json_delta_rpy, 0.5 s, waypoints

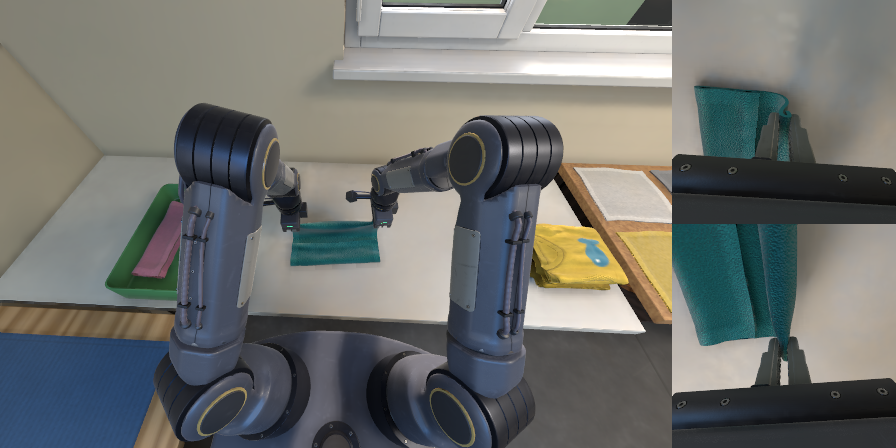R 515 -98 67, 12 1 -99, 99 10 12, 7. L 490 152 67, 12 1 -99, 99 10 12, 10. Base. Head 3 55. Camera 46 4 727, 57 3 -82, 5 -100 0

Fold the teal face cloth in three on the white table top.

{"right": {"position": {"x": -31.4, "y": -3.8, "z": -3.1}, "rotation": {"roll": 0.9, "pitch": -7.5, "yaw": 0.0}, "grip": 0.05}, "left": {"position": {"x": -32.0, "y": -2.9, "z": -3.4}, "rotation": {"roll": 0.9, "pitch": -7.6, "yaw": -0.1}, "grip": 0.05}}
